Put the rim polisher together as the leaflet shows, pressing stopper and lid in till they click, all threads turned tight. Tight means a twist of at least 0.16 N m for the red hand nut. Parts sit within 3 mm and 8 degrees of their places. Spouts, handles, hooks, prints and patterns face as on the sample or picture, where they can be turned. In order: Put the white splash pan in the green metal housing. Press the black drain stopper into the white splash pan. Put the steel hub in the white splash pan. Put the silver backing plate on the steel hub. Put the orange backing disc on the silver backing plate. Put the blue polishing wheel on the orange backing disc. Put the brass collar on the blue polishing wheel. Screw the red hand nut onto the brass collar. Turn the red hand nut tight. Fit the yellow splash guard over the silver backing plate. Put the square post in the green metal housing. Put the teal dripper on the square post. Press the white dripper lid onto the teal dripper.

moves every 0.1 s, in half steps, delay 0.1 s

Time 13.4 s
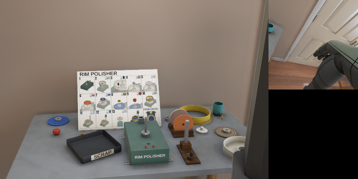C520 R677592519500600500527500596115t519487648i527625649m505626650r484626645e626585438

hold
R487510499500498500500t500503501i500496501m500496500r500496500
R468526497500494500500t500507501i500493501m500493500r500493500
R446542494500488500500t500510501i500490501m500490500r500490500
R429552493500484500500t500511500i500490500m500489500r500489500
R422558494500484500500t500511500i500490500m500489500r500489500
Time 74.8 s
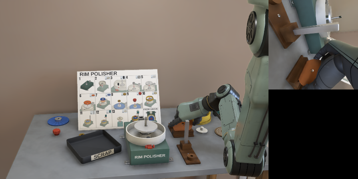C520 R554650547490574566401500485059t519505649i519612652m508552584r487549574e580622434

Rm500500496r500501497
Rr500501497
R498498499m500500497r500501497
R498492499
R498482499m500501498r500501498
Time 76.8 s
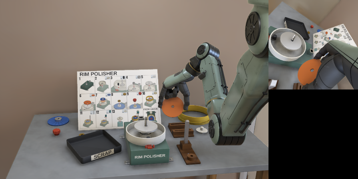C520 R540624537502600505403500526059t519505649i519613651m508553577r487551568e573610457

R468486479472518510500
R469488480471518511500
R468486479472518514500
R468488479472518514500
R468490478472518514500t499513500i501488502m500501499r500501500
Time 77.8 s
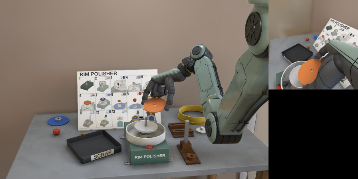C520 R520617523470585458418500558059t518506649i520613651m508554576r487552568e571610458

R469508476476518520500
R473520477476518520500
R481530483481516518500
R491534492488512512500
R495528496492506508500
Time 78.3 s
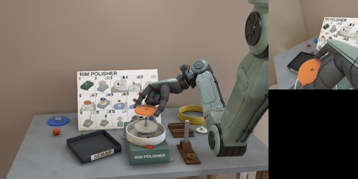C520 R512621516449568448429500570059t519506649i520613651m508554576r487552568e572615449

R499514497
R500504500500502500500
hold
hold
R502504494501500498500
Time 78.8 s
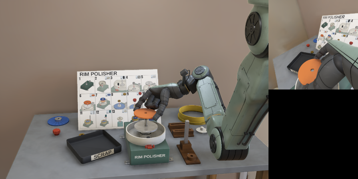C520 R512623516446566448430500572059t519506649i520613651m508554576r487552568e572617446

R503510493
R502510494501500498500
R503510499
R500510500
R500508500
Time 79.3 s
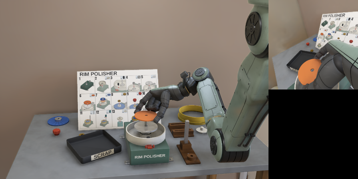C520 R513626515447567448430501572059t519506649i520613651m508554576r487552568e572617444

R500508500
R500508500
R500506500
hold
hold
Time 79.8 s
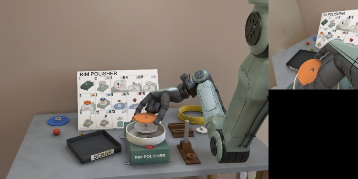C520 R513628515447567448430501572059t519506649i520613651m508554576r487552568e572618444

hold
R500512500
R500526500
R501532498
R500530500
R500522500
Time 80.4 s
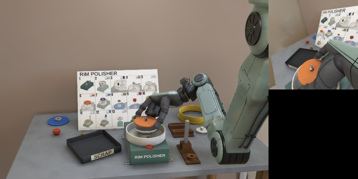C520 R513632515447567448430501572059t519506649i520613651m508554576r487552568e572618442

R500512500
R500504500
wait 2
Rt500507500i500493501
R500498500t500499500i500499500
Ri500501500
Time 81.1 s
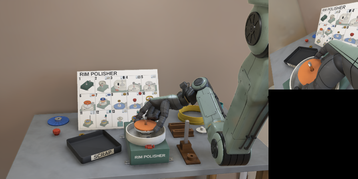C520 R513636515447567448430501572059t519506649i520613651m508554576r487552568e573618442

R500496500
R500488500t500499500i500501500
R496478500501500498500i500501500
R474462504506504492500t500495500i500505499m500500501r500500501
R450450511512508488500t500488500i500508498m500499506r500498505
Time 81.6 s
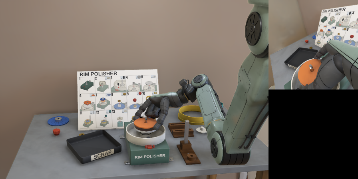C520 R512632515448568449431501572064t519503649i520616651m508554576r487552568e572618442

R422452519516512483500t501486498m500499507r500497508
R404462521518514477500t501488498i500505499m500500507r500497508
R397470521519514476500t501494499m500500507r500499506
R396472523519516476500t500499500m499499506r500500504
R399474522519516476500m499499505r500500503
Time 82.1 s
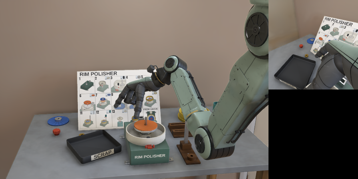C520 R488622521458584466440502580086t520485647i520625648m508553586r487548577e561615446

R397474521519514476500
R395474522517514475500
R395474522517516475500
R396474523517516475500
R396476523516514474500
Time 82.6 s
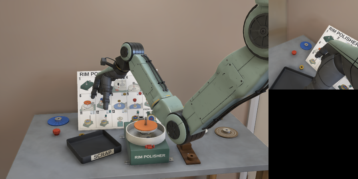C520 R461615528476596485452502588083t519486647i520625649m507553589r487548580e539606452

R401476522514514473500
R408478521513514475500
R423482517511512479500
R438486512509508484500
R461492509507506490500
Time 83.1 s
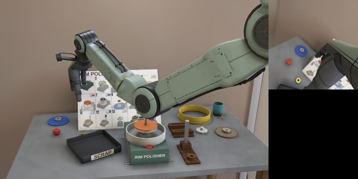C520 R437609534498600497464502593083t519486647i520625649m507553589r487548580e515586456

R485496504
hold
hold
hold
hold
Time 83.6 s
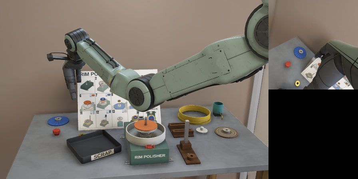C520 R434608535500600499465501594083t519486647i520625649m507553589r487548580e510580456

B501500500
B507500500
B518500500
B530500500
B540500499
B548500499
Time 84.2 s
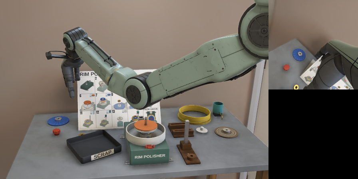C520 R430608540500600500465500594083t519486647i520625649m507553589r487548580e506580462

B553500499
B554500499
B554500499
B550500499
B543500499
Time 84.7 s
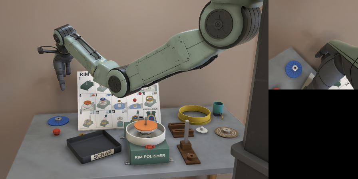C520 R415608566500600499466501594083t519486647i520625649m507553589r487548580e490580487

B534500499
B524500500
B512500500
hold
hold
